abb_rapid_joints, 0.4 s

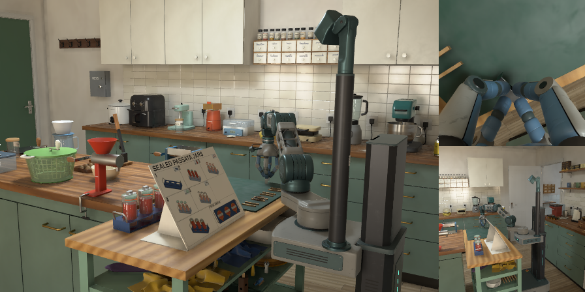R joints 40 13 49 54 0 77 22, 495 -512 58, 0 0 -100, 27 -96 0, 17, tips 0 -17 157, 14 0 157, 0 18 157, -14 0 157. Torso joints 579. Base. Camera -437 1493 578, 51 -84 -17, -86 -52 1
MoveAbsJ [40.2,12.7,48.7,53.8,-0.4,77.4,22.0], vmax, fine, tool0;
g_MoveTo 16.6;
Set_thumb [0.0,-17.3,157.5];
Set_index [14.5,0.0,157.2];
Set_middle [0.0,18.3,157.3];
Set_ring [-14.3,0.0,157.3];
Set_torso [578.6];
Set_base [0.0,0.0,0.0];

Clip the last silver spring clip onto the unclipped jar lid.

MoveAbsJ [34.5,17.3,33.2,69.3,-6.4,73.6,30.1], vmax, fine, tool0;
g_MoveTo 1.6;
Set_thumb [0.0,-12.0,155.2];
Set_index [7.1,0.0,153.4];
Set_middle [0.0,10.3,153.4];
Set_ring [-7.0,0.0,153.6];
